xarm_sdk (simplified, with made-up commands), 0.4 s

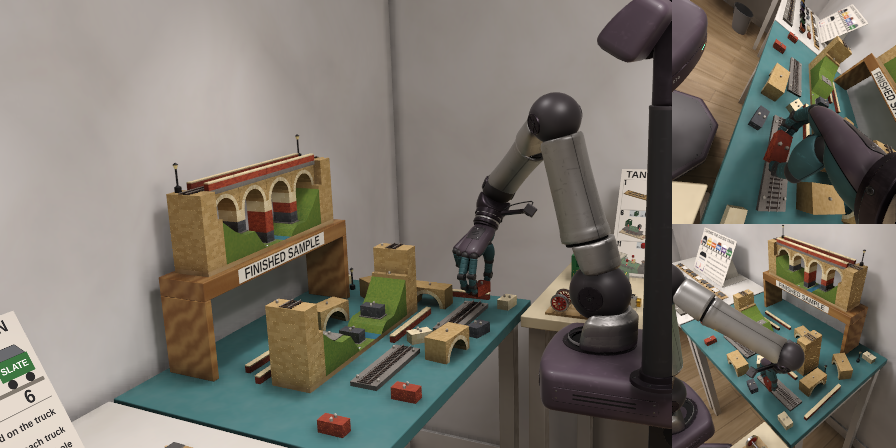R 351 -141 88, 0 0 -100, 31 95 0, 45, tips 15 16 124, 24 76 125, 7 76 125, -9 41 58, -21 40 52. Camera -161 1477 643, 46 -86 -23, -88 -46 -6
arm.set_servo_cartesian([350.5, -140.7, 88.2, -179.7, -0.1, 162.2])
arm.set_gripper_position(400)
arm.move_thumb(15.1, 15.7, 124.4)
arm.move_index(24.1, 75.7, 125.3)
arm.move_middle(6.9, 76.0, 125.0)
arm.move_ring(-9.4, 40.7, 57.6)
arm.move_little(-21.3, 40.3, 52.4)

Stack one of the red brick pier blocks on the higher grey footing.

arm.set_servo_cartesian([398.1, -112.7, 127.1, -180.1, -0.1, 142.3])
arm.set_gripper_position(269)
arm.move_thumb(15.9, 30.0, 122.6)
arm.move_index(23.5, 67.5, 124.1)
arm.move_middle(6.5, 68.5, 123.2)
arm.move_ring(-10.4, 41.7, 56.6)
arm.move_little(-21.0, 40.6, 52.2)
